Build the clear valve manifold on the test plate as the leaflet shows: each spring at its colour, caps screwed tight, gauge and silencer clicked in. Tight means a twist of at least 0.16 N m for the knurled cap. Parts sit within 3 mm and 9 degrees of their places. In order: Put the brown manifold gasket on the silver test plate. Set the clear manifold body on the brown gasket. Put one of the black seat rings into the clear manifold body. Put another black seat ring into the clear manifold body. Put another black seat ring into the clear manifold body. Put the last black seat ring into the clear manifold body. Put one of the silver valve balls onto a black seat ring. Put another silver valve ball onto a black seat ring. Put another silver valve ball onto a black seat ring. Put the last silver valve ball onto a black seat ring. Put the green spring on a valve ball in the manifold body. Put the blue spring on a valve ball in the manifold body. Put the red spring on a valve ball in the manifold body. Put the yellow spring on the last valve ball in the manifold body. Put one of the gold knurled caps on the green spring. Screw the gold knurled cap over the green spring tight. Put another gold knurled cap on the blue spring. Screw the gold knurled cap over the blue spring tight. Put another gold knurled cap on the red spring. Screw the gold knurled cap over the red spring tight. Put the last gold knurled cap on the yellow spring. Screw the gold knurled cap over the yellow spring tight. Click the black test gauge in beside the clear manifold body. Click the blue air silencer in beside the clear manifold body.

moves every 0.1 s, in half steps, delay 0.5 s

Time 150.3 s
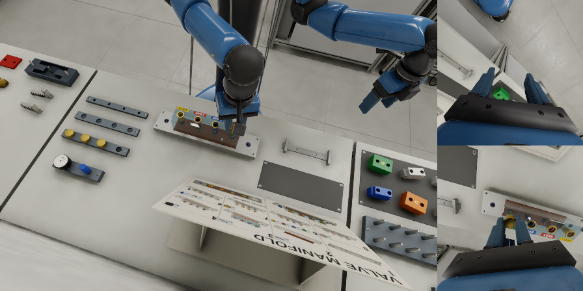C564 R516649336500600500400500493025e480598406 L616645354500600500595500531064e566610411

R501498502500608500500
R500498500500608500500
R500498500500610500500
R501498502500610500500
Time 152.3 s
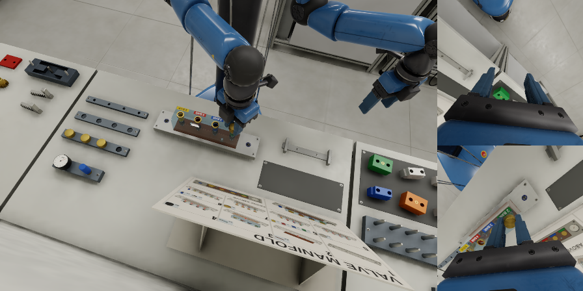C564 R516649336500600500559500419025e480598406 L616645353500600500595500531064e566610411

R500498500500602500510
R500498500500564500500
R501498502500522500500
hold
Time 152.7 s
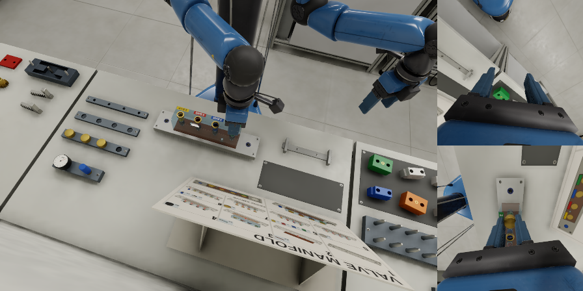C564 R516649336500600500479500402025e480598406 L616645353500600500595500531064e566610411

R500500500500492500500
R500500500500454500500
R500500500500412500500
R500500500500394500500
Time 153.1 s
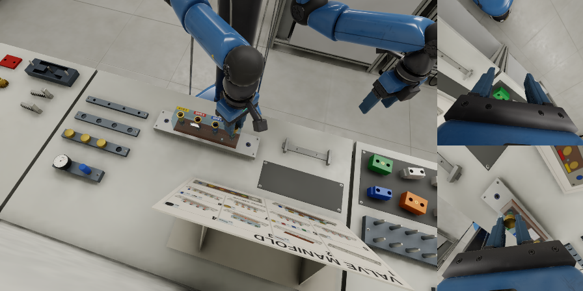C564 R516649336500600500422500437025e480598406 L616645354500600500595500531064e566610411

R498500501500392500500
R498500501500390500500
R500500500500390500500
R500500500500392500500
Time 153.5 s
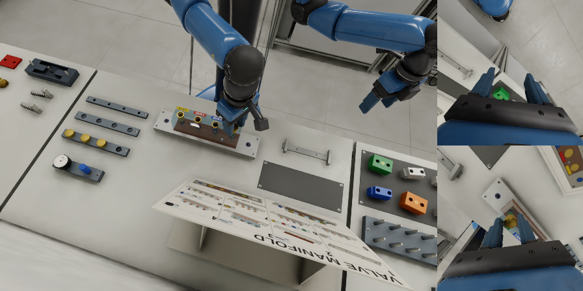C564 R516649336500600500431500427035e480598406 L616645354500600500595500531064e566610411

R500498500500392500500
R500498500500390500500
R500500500500390500500
R500500500500392500500
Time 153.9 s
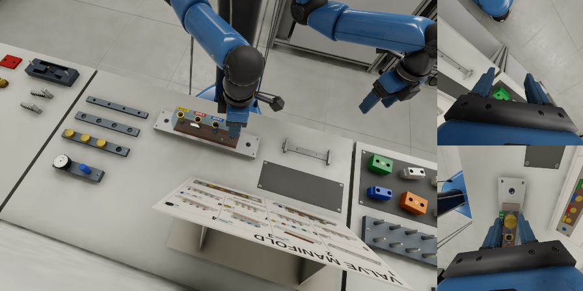C564 R516649336500600500507500400035e480598406 L616645354500600500595500531064e566610411

R500500500500392500500
R500500500500390500500
R501500502500390500500
R501498502500392500500
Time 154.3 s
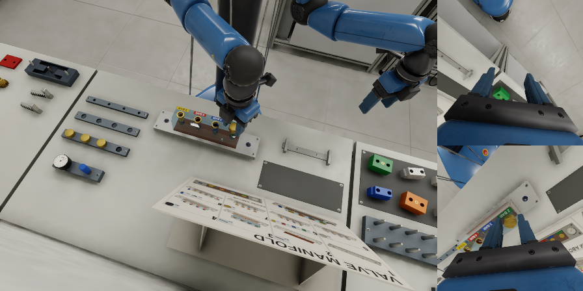C564 R516649336500600500578500438035e480598406 L616645354500600500595500531064e566610411

R500498500500392500500
R500500500500390500500
R498500501500390500500
R498500501498390501500
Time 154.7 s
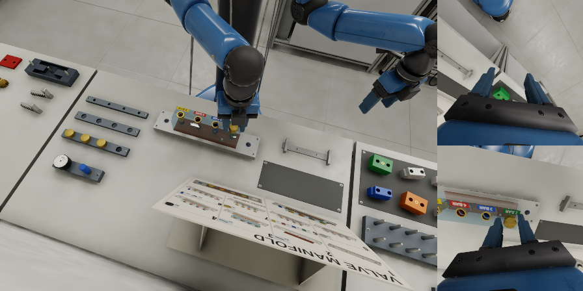C564 R516649336500600500599500516035e480598406 L616645354500600500595500531064e566610411

R500500500498392501500
R500500500500392500500
R500498500500390500500
R500498500500390500500
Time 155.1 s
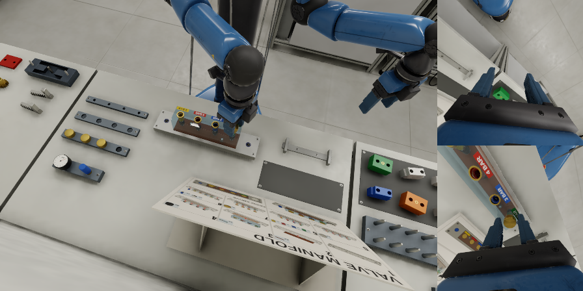C564 R516649336500600500555500584035e480598406 L616645354500600500595500531064e566610411

R501500502500392500500
R500500500500392500500
R500500500500390500500
R500498500498390501500
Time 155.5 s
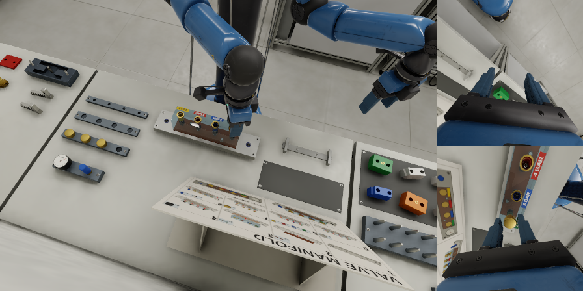C564 R516649336500600500475500597035e480599406 L616645354500600500595500531064e566610411

R500500500498400501500
R500500500500438500500
R500500500500478500500
hold
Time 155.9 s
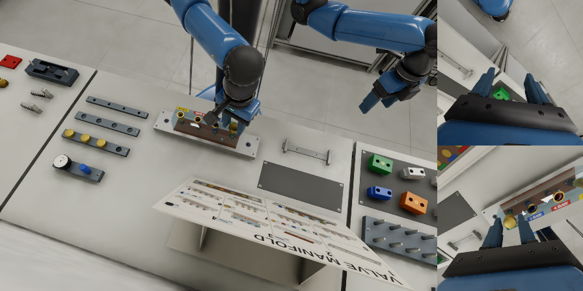C564 R516649336500600500412500547035e480598406 L616645354500600500595500531064e566610411

R501500502500500500466
hold
hold
hold
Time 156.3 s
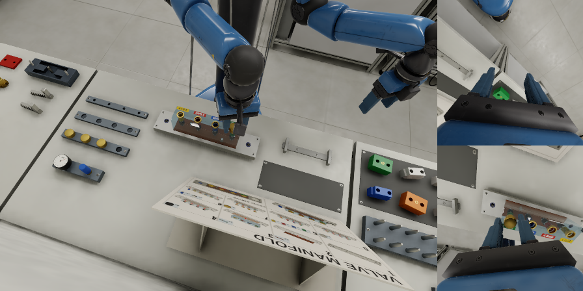C564 R516649336500600500402500480035e480598406 L616645354500600500595500531064e566610411

hold
R500498500
hold
hold
R500498500500546500500
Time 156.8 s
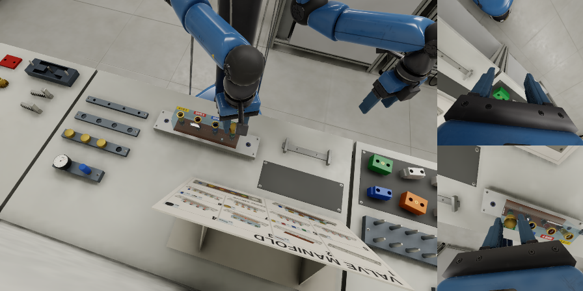C564 R516649336500600500402500479028e480599407 L616645354500600500595500531064e566610411

R500498500500592500500
R500498500500608500500
R500498500500610500500
R500498500500610500500
R500498500500608500500
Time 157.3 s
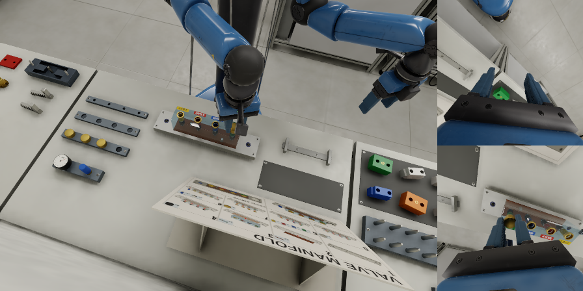C564 R516649336500600500401500483025e480599407 L616645354500600500595500531064e566610411

R498498501500608500500
R498498501500610500500
R499498502500610500500
R501498502500610500500
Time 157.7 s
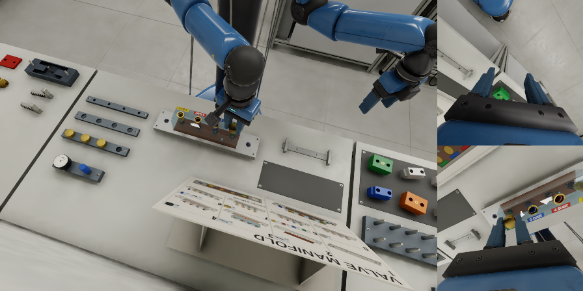C564 R516650336500600500421500561025e480598406 L616645354500600500595500531064e566610411

R501498502500608500500
R501498502500608500500
R501498502500610500500
R501498502500610500500
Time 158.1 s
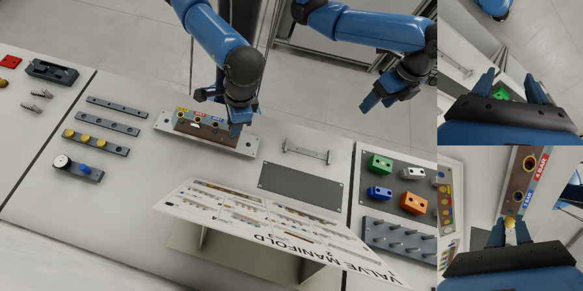C564 R516650336500600500491500600025e480598406 L616645353500600500595500531064e566610411

R501498502500610500500
R501498502500608500500
R501498502500608500500
R501498502500610500500
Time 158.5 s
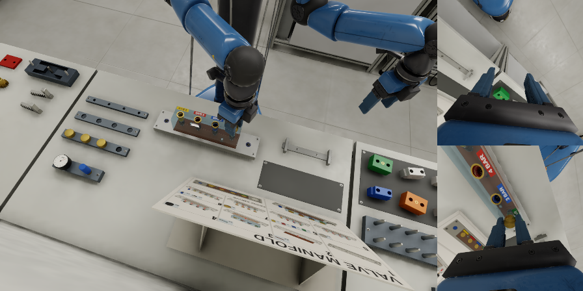C564 R516650336500600500568500574025e480598406 L616645353500600500595500531064e566610411

R501498502500610500500
R501498502500608500500
R501498502500608500500
R501498502500610500500
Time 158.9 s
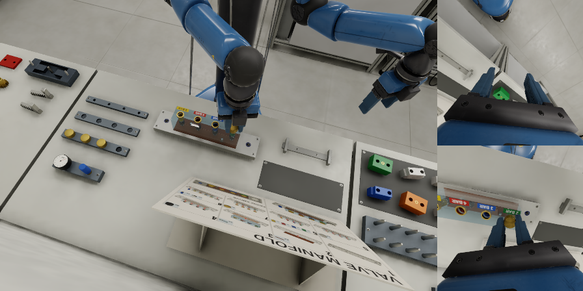C564 R516650336500600500600500499025e480598406 L616645353500600500595500531064e566610411

R501498502500610500500
R501498502500608500500
R501498502500608500500
R501498502500610500500
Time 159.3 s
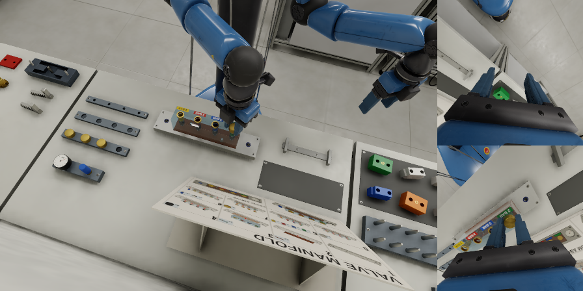C564 R516650336500600500567500426025e480598406 L616645353500600500595500531064e566610411

R501498502500610500500
R500498500500602500510
R500498500500564500500
hold
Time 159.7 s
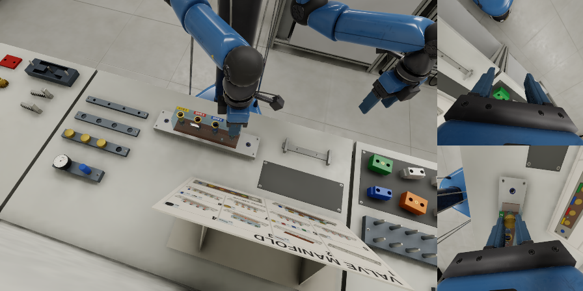C564 R516650336500600500490500400025e480599407 L616645353500600500595500531064e566610411

hold
R500500500500500500500
hold
R501500502500492500500
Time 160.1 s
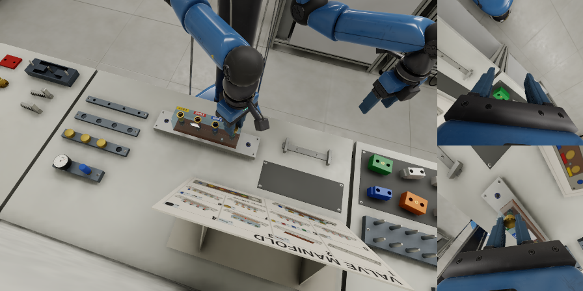C564 R516650336500600500424500435025e480599407 L616645354500600500595500531064e566610411

R501498502500454500500
R500500500500414500500
R500500500500396500500
R500500500500392500500
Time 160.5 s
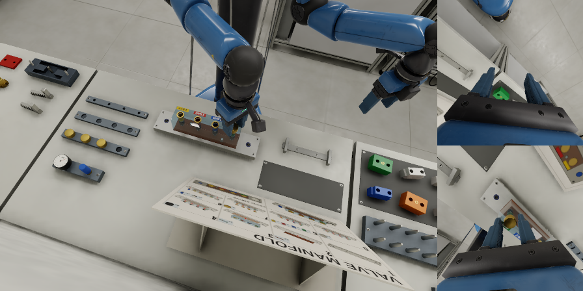C564 R516650336500600500421500438035e480599407 L616645354500600500595500531064e566610411

R500500500500392500500
R500498500500392500500
R498498501500392500500
R498500501500392500500
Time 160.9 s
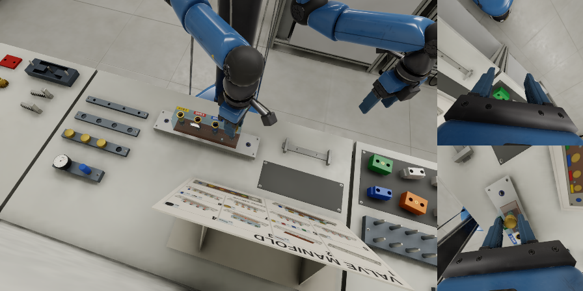C564 R516650336500600500455500411035e480599407 L616645354500600500595500531064e566610411

R501500502500392500500
R500500500500392500500
R500500500500392500500
R500500500500392500500
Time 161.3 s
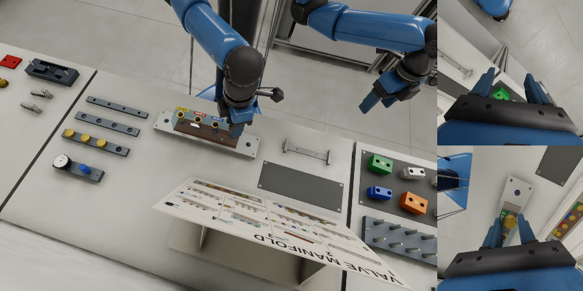C564 R516650336500600500535500406035e480598406 L616645354500600500595500531064e566610411

R500498500500392500500
R500498500500392500500
R500500500498392501500
R500500500498392501500
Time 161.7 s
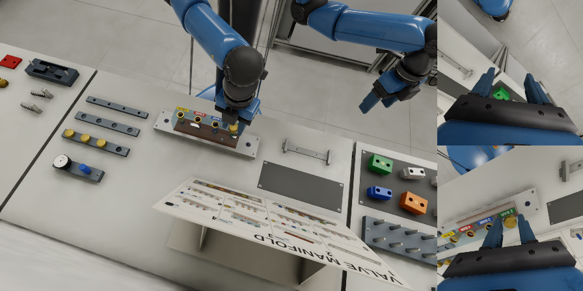C564 R516650336500600500593500462035e480598406 L616645354500600500595500531064e566610411

R501500502501394502500
R501498502501392502500
R500500500500392500500
R500500500500392500500
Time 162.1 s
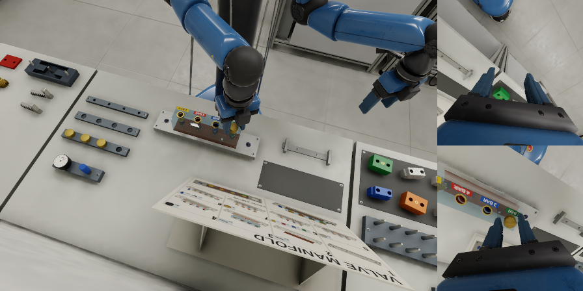C564 R516650336500600500590500543035e480598406 L616645354500600500595500531064e566610411

R498500501500392500500
R500498500500392500500
R500500500500392500500
R500500500500392500500
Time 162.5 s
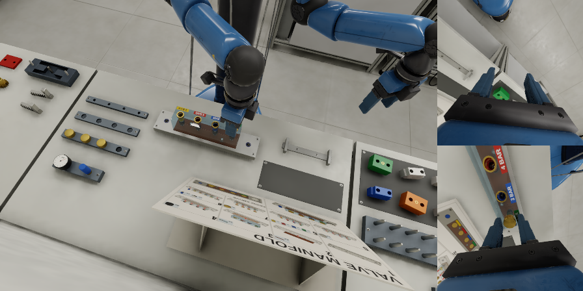C564 R516650336500600500530500595035e480598406 L616645354500600500595500531064e566610411

R500500500500392500500
R500498500500392500500
R500498500500394500500
R500500500500400500500
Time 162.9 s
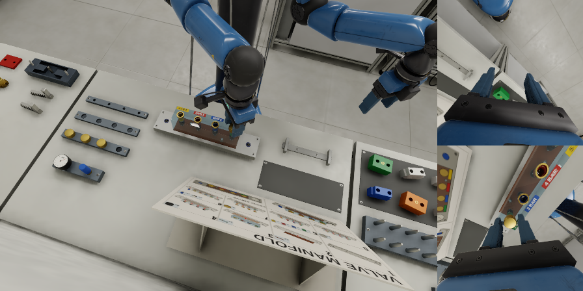C564 R516650336500600500451500587035e480598406 L616645354500600500595500531064e566610411

R501500502500438500500
R501500502500478500500
hold
R500500500500500500466
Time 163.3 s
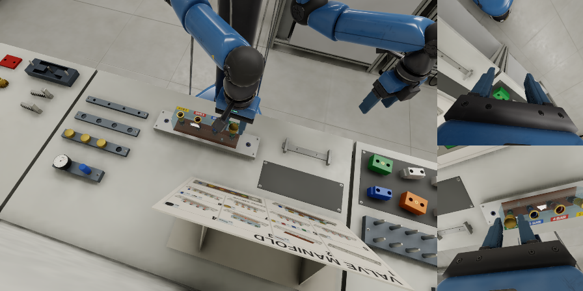C564 R516650336500600500403500523035e480598406 L616645354500600500595500531064e566610411

hold
hold
hold
hold
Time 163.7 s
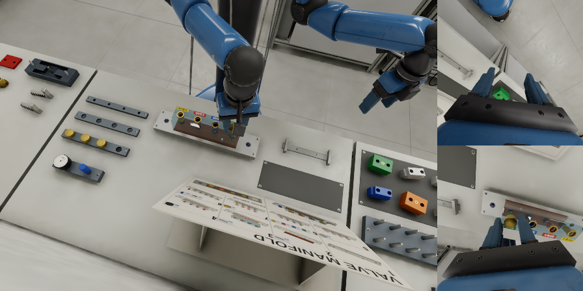C564 R516650336500600500401500485035e480598406 L616645354500600500595500531064e566610411

hold
hold
hold
R500498500500546500500
R500498500500592500500
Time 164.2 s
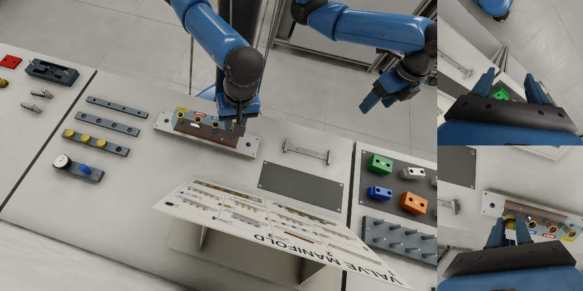C564 R516650336500600500401500485025e480598406 L616645354500600500595500531064e566610411

R500498500500606500500
R500498500498608501500
R500498500498608501500
R500498500500608500500
R500498500500608500500
R498498501500608500500
